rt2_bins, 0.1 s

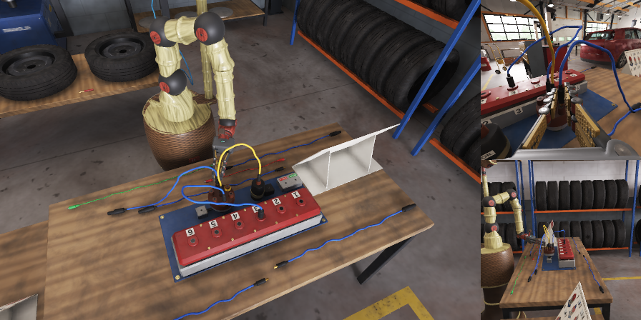R 497 20 164, 82 -54 -19, -55 -83 -1, 14. Base. Camera 1163 -217 1059, -59 30 -75, 44 90 1

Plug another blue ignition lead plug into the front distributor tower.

0 128 128 126 128 128 128 254 128 128 128
